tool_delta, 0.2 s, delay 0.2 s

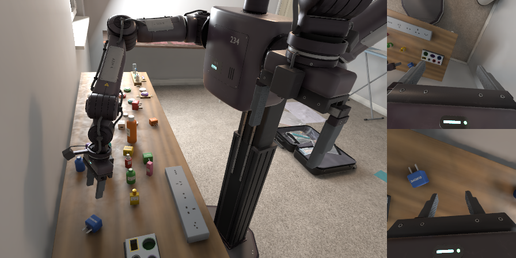R -257 611 574, -15 98 -14, -67 0 74, 58. L 162 197 322, 0 100 0, 52 0 -85, 110. Base. Camera 1480, 6 52 85, 99 -11 0

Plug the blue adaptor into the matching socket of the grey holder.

R531442501504500478500 L500501500500500500500 B500500500
